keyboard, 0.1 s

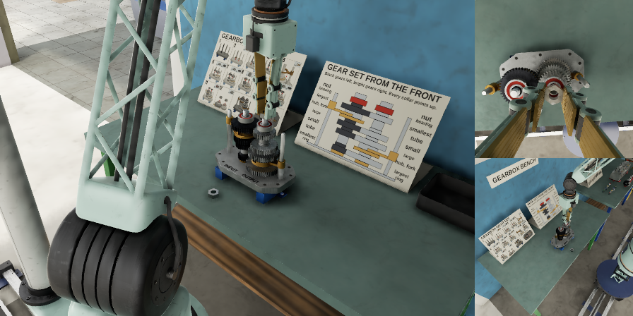R 78 531 1055, 0 100 0, 56 0 -83, 29. Camera 798, 0 55 83, 100 0 0

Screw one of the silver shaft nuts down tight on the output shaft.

> a1 f5 x10
